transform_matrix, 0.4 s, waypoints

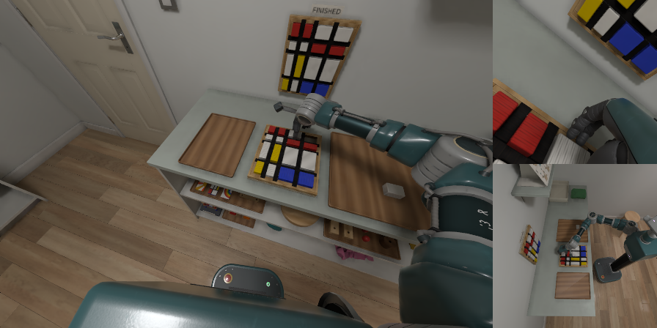R 673 -140 44, 0 1 -100, 98 -19 0, 42, tips 14 18 124, 24 75 126, 7 75 126, -10 43 56, -22 42 51. Base. Camera 126 6 548, 58 7 -81, 12 -99 0
matrix: 0.188 0.982 -0.003 0.673 0.982 -0.188 0.010 -0.140 0.009 -0.005 -1.000 0.044; gripper: 0.042; thumb: 0.014 0.018 0.124; index: 0.024 0.075 0.126; middle: 0.007 0.075 0.126; ring: -0.010 0.043 0.056; little: -0.022 0.042 0.051
base: 0.000 0.000 0.000

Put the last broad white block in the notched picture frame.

matrix: 0.188 0.982 -0.002 0.672 0.982 -0.188 0.009 -0.142 0.009 -0.004 -1.000 0.059; gripper: 0.046; thumb: 0.014 0.016 0.124; index: 0.024 0.076 0.126; middle: 0.007 0.076 0.126; ring: -0.010 0.042 0.056; little: -0.022 0.041 0.052
